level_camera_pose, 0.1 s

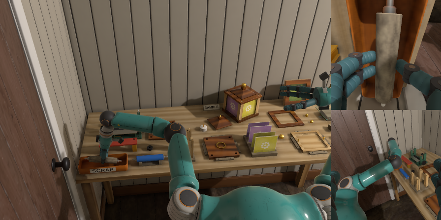R 397 584 871, -96 19 21, 24 16 96, 126, tips 0 -75 146, 12 74 147, -12 74 147. L -322 1019 1046, -22 97 -4, 10 -2 -99, 24, tips 0 21 145, 12 -20 146, -12 -20 146. Base. Camera 1878, -2 58 81, 100 3 0
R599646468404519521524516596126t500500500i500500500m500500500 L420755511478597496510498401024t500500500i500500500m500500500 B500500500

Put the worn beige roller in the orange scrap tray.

L420758511478597495510497401008t500485495i500513496m500512496
